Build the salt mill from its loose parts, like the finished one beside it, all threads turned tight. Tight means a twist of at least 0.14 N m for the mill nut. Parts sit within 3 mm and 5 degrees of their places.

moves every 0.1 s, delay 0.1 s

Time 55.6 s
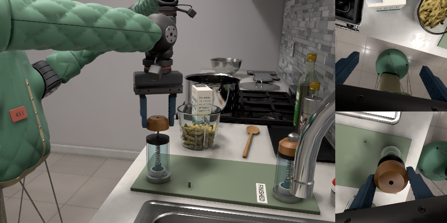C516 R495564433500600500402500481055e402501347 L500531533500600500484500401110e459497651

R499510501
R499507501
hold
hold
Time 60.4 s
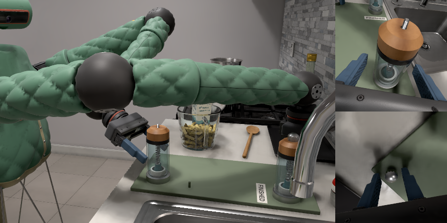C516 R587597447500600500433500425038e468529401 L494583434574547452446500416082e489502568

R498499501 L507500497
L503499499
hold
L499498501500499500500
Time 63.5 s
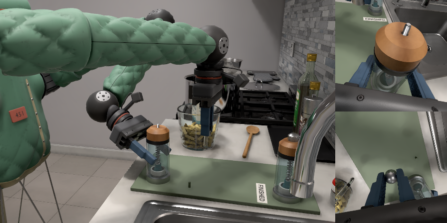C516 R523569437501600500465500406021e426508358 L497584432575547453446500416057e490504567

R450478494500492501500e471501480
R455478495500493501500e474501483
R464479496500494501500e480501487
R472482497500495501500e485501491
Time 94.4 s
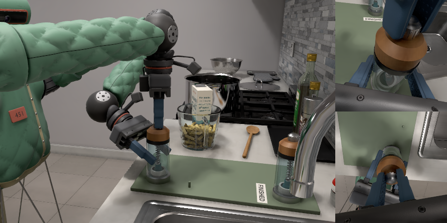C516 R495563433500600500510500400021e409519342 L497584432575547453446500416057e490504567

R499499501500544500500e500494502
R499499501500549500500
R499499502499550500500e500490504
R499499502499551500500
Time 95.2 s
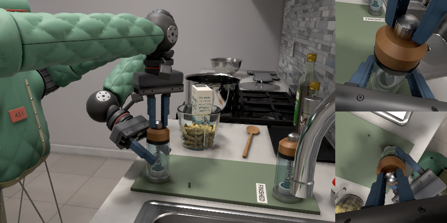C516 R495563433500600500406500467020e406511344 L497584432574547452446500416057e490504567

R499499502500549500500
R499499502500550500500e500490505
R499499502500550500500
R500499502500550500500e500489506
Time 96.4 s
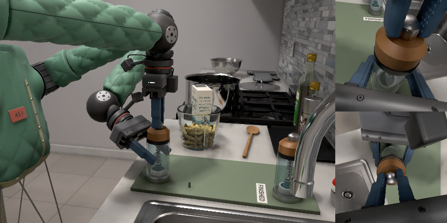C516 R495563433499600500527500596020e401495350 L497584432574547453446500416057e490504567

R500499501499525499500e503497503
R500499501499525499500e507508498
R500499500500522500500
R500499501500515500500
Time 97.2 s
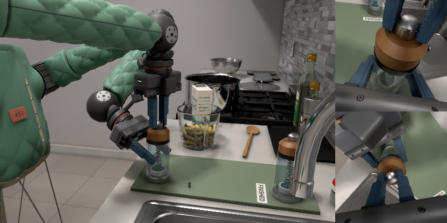C516 R495563433499600501573500569020e401494350 L497584432574547452446500416057e490504567

hold
hold
R499498502500507500500
R499498502500513500500
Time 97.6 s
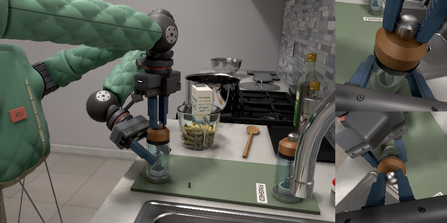C516 R495563433500600501570500571020e401495350 L497584431574547453446500416057e490504567

R499498501500510500500
hold
hold
hold
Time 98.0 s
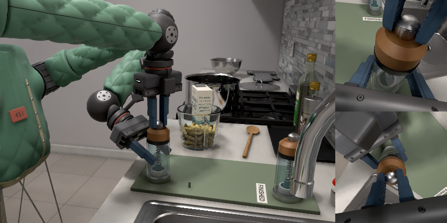C516 R495563433500600501578500563020e400494350 L497584431574547452445500416057e490504567

R499498502499501500518 L499498502500499500525
hold
hold
hold
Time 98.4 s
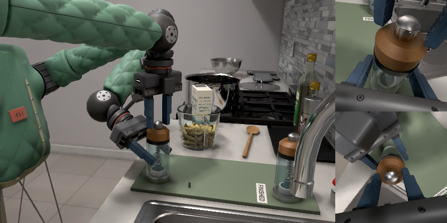C516 R495563433500600500578500563038e401494351 L497584432574547452446500416063e490504567

L499499501500500500500
hold
R499495501 L496498503
R499489501e502497503 L490496507
R499479501e500494504 L482493512
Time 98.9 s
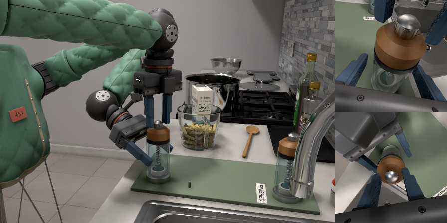C516 R495563433499600500578500562038e400493351 L497584432574547453446500416082e490504567

R498469501e500493504 L473490518
R498465502e500493504 L469488521
R499466502e500493505 L469489520
R500471501e501494505 L474491517
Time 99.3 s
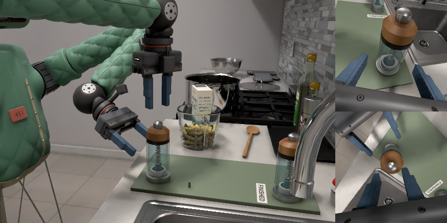C516 R494550434500600500578500562038e398489352 L485580440574547452446500416082e488500570

R500479501e503496504 L481493512
R500487501e504499503 L489496507
Re504501501
L499498502
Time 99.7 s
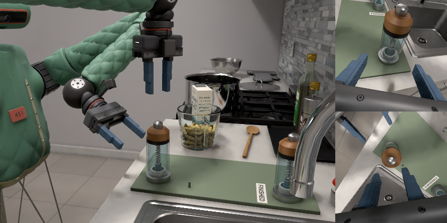C516 R495542433500600500578500562038e397487354 L478578444574547453446500416082e486496572

hold
hold
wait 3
L498498501
hold
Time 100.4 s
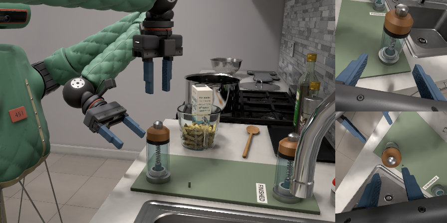C516 R495542433500600500578500562038e397486354 L478578444574547453446500416082e486496572

hold
hold
hold
hold
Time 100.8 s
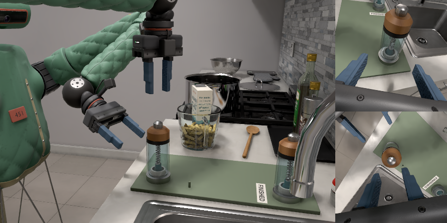C516 R495542433500600500578500562038e397486354 L478577444574547453446500416082e486496572

hold
hold
hold
hold
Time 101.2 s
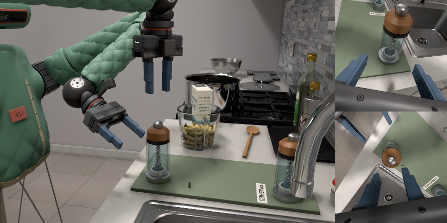C516 R495542433500600500578500562038e397486354 L478577444574547453446500416082e486496572

done
